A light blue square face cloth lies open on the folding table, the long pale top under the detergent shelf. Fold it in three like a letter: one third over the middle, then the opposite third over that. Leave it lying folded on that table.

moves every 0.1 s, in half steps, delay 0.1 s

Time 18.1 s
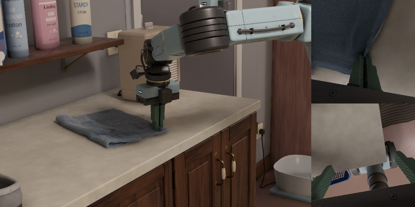C515 R541563661500600500559500581110e600517706 L494611586496600504583501556004e519536517

hold
hold
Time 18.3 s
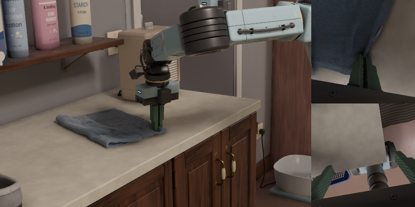C515 R541563661500600500559500581110e600517706 L493611586496600504583501556004e520536517

hold
L496492497506500490500
L494478497511500483500
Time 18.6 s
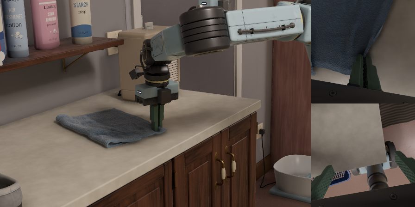C515 R541563661500600500559500581110e600517706 L493611586496600504583501556004e520536517

L483472498516508478500
L472472494518518477500
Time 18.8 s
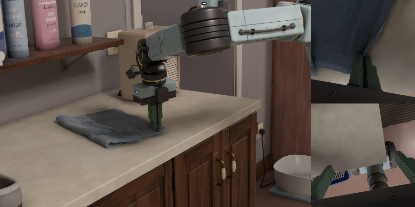C515 R541563661500600500559500581110e600517706 L492609586503600509583493555004e520536515

L452476491520522478500
L436478486522524477500
